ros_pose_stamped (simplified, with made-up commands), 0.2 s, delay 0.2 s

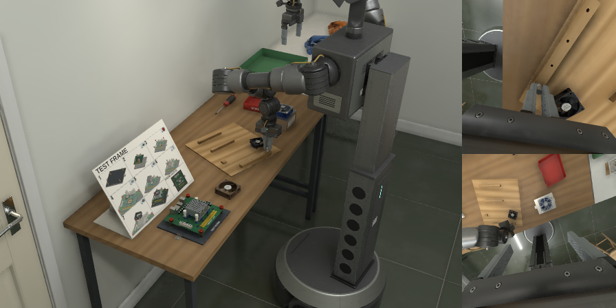R 376 -90 489, 0 0 -100, 0 -100 0, 110. L 333 130 48, -1 0 -100, 100 9 -1, 11. Base. Camera -740 1876 1400, 49 -67 -56, -80 -59 1
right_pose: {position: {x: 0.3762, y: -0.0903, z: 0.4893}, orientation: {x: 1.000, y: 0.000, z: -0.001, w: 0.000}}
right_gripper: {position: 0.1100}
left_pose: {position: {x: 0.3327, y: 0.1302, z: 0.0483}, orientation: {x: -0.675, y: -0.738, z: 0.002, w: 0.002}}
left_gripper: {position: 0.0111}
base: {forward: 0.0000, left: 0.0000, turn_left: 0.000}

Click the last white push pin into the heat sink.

right_pose: {position: {x: 0.3761, y: -0.0904, z: 0.4893}, orientation: {x: 1.000, y: 0.000, z: 0.000, w: 0.000}}
left_pose: {position: {x: 0.3322, y: 0.1343, z: 0.0807}, orientation: {x: -0.675, y: -0.738, z: 0.002, w: 0.002}}
left_gripper: {position: 0.0061}
